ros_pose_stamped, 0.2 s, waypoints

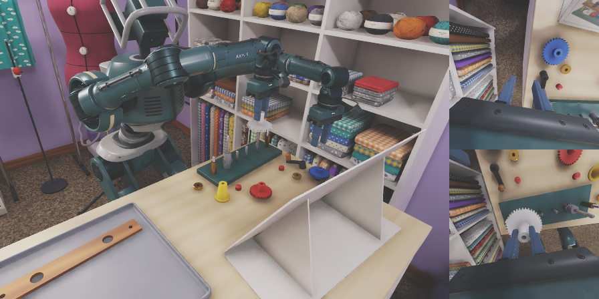R 420 133 154, 0 0 -100, -9 -100 0, 21. L 594 226 87, 0 -1 -100, -31 -95 1, 35. Base. Camera 843 -606 520, -52 69 -51, 78 62 4
right_pose: {position: {x: 0.4197, y: 0.1328, z: 0.1543}, orientation: {x: 0.999, y: -0.044, z: 0.001, w: 0.001}}
right_gripper: {position: 0.0209}
left_pose: {position: {x: 0.5942, y: 0.2264, z: 0.0875}, orientation: {x: 0.988, y: -0.154, z: 0.001, w: 0.007}}
left_gripper: {position: 0.0348}
base: {forward: 0.0000, left: 0.0000, turn_left: 0.000}

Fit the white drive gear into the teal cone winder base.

right_pose: {position: {x: 0.4192, y: 0.1323, z: 0.1459}, orientation: {x: 0.999, y: -0.044, z: 0.006, w: -0.002}}
right_gripper: {position: 0.0000}
left_pose: {position: {x: 0.6116, y: 0.1965, z: 0.0840}, orientation: {x: 0.988, y: -0.155, z: 0.001, w: 0.007}}
